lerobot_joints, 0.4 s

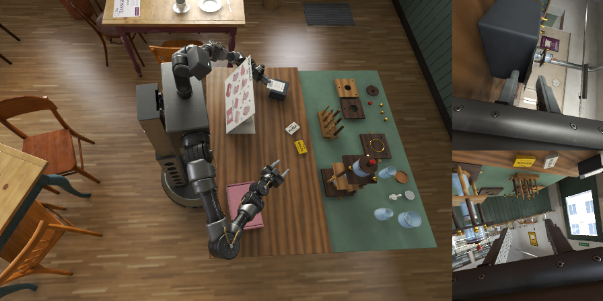R joints 20 79 -47 133 -1 -18 69, 490 -296 1041, 77 54 -34, -57 82 0, 56. L joints 35 46 -60 49 -5 61 -42, 609 365 855, 55 -84 -4, 2 -3 100, 30. Torso joints 785. Base. Camera 84 -645 2249, 10 37 -92, 99 -16 4
{"right_j1.pos": 20.5, "right_j2.pos": 79.2, "right_j3.pos": -47.5, "right_j4.pos": 133.0, "right_j5.pos": -0.9, "right_j6.pos": -18.2, "right_j7.pos": 68.7, "right_grip.pos": 51, "left_j1.pos": 34.8, "left_j2.pos": 45.6, "left_j3.pos": -60.3, "left_j4.pos": 49.5, "left_j5.pos": -4.5, "left_j6.pos": 61.5, "left_j7.pos": -42.4, "left_grip.pos": 27, "t1.pos": 784.9, "forward.pos": 0.0, "left.pos": 0.0, "turn_left.pos": 0.0}

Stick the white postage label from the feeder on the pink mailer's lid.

{"right_j1.pos": 20.5, "right_j2.pos": 79.2, "right_j3.pos": -47.4, "right_j4.pos": 133.1, "right_j5.pos": -0.9, "right_j6.pos": -18.3, "right_j7.pos": 68.6, "right_grip.pos": 51, "left_j1.pos": 34.8, "left_j2.pos": 45.6, "left_j3.pos": -60.3, "left_j4.pos": 49.4, "left_j5.pos": -4.5, "left_j6.pos": 61.6, "left_j7.pos": -42.4, "left_grip.pos": 0, "t1.pos": 784.9, "forward.pos": 0.0, "left.pos": 0.0, "turn_left.pos": 0.0}
